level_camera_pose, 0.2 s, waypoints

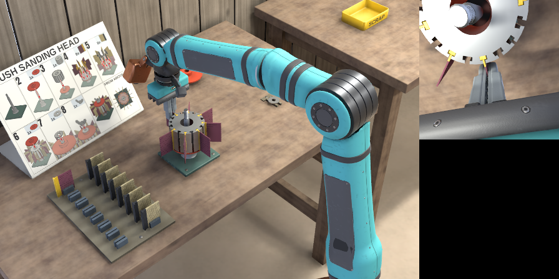R -140 1114 1408, 0 100 0, -75 0 -66, 1. Camera 2025, -2 65 76, 100 3 0
R465778602500600500425500434001

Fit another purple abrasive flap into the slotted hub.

R465778602500600500425500434014
